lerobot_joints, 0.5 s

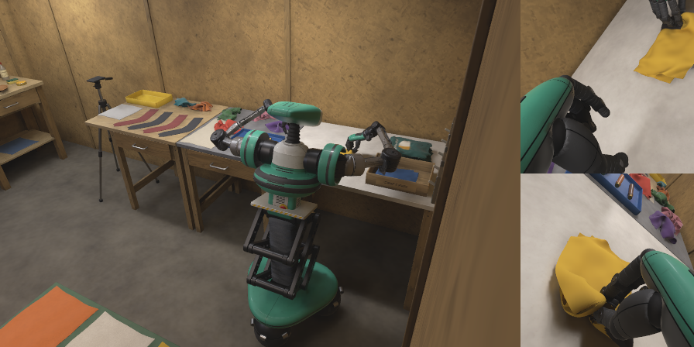R joints 92 48 -74 77 123 -72 -68, 590 -156 47, 1 19 -98, 1 98 19, 0, tips 16 38 124, 21 52 126, 5 52 125, -13 47 122, -28 49 109. L joints 68 69 -26 131 82 -77 22, 476 181 181, 12 -8 -99, -83 54 -15, 31, tips 15 -15 125, 15 -79 125, 6 -44 74, -10 -40 66, -21 -39 60. Torso joints 140. Base. Camera -1395 -652 1164, 74 42 -53, 46 -89 -5
{"right_j1.pos": 92.2, "right_j2.pos": 48.3, "right_j3.pos": -74.1, "right_j4.pos": 77.3, "right_j5.pos": 123.3, "right_j6.pos": -72.1, "right_j7.pos": -67.6, "right_grip.pos": 0, "right_thumb_x.pos": 15.6, "right_thumb_y.pos": 37.6, "right_thumb_z.pos": 124.2, "right_index_x.pos": 20.5, "right_index_y.pos": 52.1, "right_index_z.pos": 126.1, "right_middle_x.pos": 4.5, "right_middle_y.pos": 51.9, "right_middle_z.pos": 125.4, "right_ring_x.pos": -12.8, "right_ring_y.pos": 47.0, "right_ring_z.pos": 121.9, "right_little_x.pos": -28.0, "right_little_y.pos": 49.3, "right_little_z.pos": 109.4, "left_j1.pos": 68.0, "left_j2.pos": 68.5, "left_j3.pos": -26.4, "left_j4.pos": 130.8, "left_j5.pos": 81.6, "left_j6.pos": -77.3, "left_j7.pos": 21.6, "left_grip.pos": 33, "left_thumb_x.pos": 15.1, "left_thumb_y.pos": -14.9, "left_thumb_z.pos": 124.6, "left_index_x.pos": 15.2, "left_index_y.pos": -78.7, "left_index_z.pos": 125.4, "left_middle_x.pos": 6.3, "left_middle_y.pos": -43.9, "left_middle_z.pos": 74.3, "left_ring_x.pos": -9.9, "left_ring_y.pos": -40.1, "left_ring_z.pos": 66.1, "left_little_x.pos": -20.9, "left_little_y.pos": -38.8, "left_little_z.pos": 59.6, "t1.pos": 139.9, "forward.pos": 0.0, "left.pos": 0.0, "turn_left.pos": 0.0}

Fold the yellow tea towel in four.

{"right_j1.pos": 92.3, "right_j2.pos": 48.3, "right_j3.pos": -74.1, "right_j4.pos": 77.3, "right_j5.pos": 123.4, "right_j6.pos": -72.1, "right_j7.pos": -67.6, "right_grip.pos": 0, "right_thumb_x.pos": 18.7, "right_thumb_y.pos": 69.2, "right_thumb_z.pos": 108.9, "right_index_x.pos": 19.3, "right_index_y.pos": 32.9, "right_index_z.pos": 117.5, "right_middle_x.pos": 4.9, "right_middle_y.pos": 42.0, "right_middle_z.pos": 120.4, "right_ring_x.pos": -12.7, "right_ring_y.pos": 47.5, "right_ring_z.pos": 121.8, "right_little_x.pos": -27.9, "right_little_y.pos": 50.1, "right_little_z.pos": 109.4, "left_j1.pos": 75.3, "left_j2.pos": 49.5, "left_j3.pos": -41.6, "left_j4.pos": 125.0, "left_j5.pos": 62.6, "left_j6.pos": -84.3, "left_j7.pos": 31.4, "left_grip.pos": 33, "left_thumb_x.pos": 15.2, "left_thumb_y.pos": -14.5, "left_thumb_z.pos": 124.6, "left_index_x.pos": 15.2, "left_index_y.pos": -78.8, "left_index_z.pos": 125.5, "left_middle_x.pos": 6.3, "left_middle_y.pos": -44.3, "left_middle_z.pos": 74.4, "left_ring_x.pos": -9.9, "left_ring_y.pos": -40.1, "left_ring_z.pos": 66.6, "left_little_x.pos": -21.0, "left_little_y.pos": -39.1, "left_little_z.pos": 59.2, "t1.pos": 140.0, "forward.pos": 0.1, "left.pos": 0.2, "turn_left.pos": 0.0}
